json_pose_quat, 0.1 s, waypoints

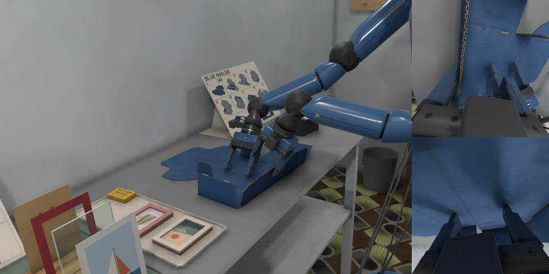R 554 200 20, 6 59 -81, -99 11 0, 79. L 439 229 80, 49 -6 -87, 86 -11 49, 80. Base. Camera -24 1159 535, 56 -76 -33, -82 -57 -8
{"right": {"position": [0.554, 0.200, 0.020], "rotation": [0.232, -0.635, 0.707, 0.208], "gripper": 0.079}, "left": {"position": [0.439, 0.229, 0.080], "rotation": [0.191, 0.724, 0.641, 0.168], "gripper": 0.080}, "base": [0.000, 0.000, 0.000]}

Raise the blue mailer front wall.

{"right": {"position": [0.550, 0.200, 0.007], "rotation": [0.221, -0.637, 0.710, 0.204]}, "left": {"position": [0.459, 0.228, 0.079], "rotation": [0.232, 0.712, 0.629, 0.207], "gripper": 0.079}, "base": [0.000, 0.000, 0.001]}
